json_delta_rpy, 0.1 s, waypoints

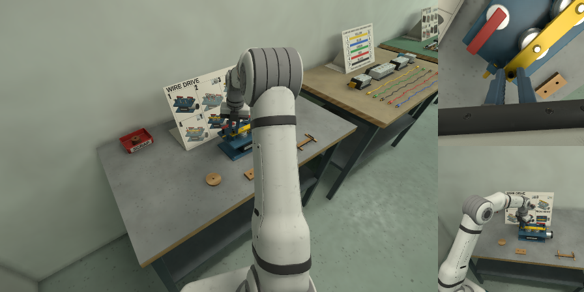R 655 -98 139, 0 0 -100, -36 -93 0, 16. Base. Camera 4 130 696, 70 -18 -69, -24 -97 0

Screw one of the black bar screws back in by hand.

{"arm": {"position": {"x": -0.3, "y": -0.1, "z": -0.5}, "rotation": {"roll": 0.0, "pitch": 0.0, "yaw": -13.2}, "grip": 0.00}}
